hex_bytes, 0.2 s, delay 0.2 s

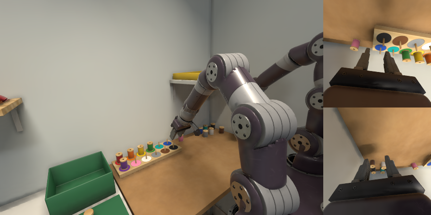R 415 312 781, -19 94 29, -82 1 -57, 44. L 55 355 743, -30 83 47, -85 -1 -53, 41. Base. Camera 1246, -2 25 97, 100 7 0

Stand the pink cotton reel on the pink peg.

8008008008008008008737B86B78EF8207FE8238F7800800800
